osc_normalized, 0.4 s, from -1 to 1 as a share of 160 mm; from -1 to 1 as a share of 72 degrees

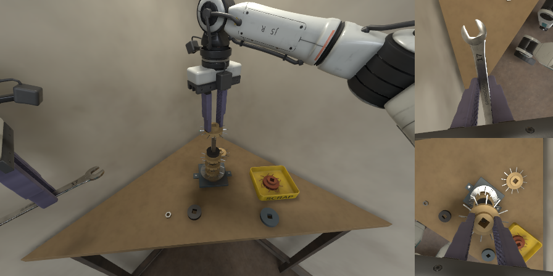R 527 -82 247, 0 0 -100, 44 -90 0, 32. L 359 290 221, 0 0 -100, -80 -60 0, 17. Base. Camera 155 -12 506, 76 -11 -64, -14 -99 0

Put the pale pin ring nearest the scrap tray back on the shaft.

[0.000, -0.003, -0.335, 0.000, 0.000, 0.000, 1.00, 0.000, 0.000, 0.000, 0.000, 0.000, 0.000, 1.00, 0.000, 0.000, 0.000]
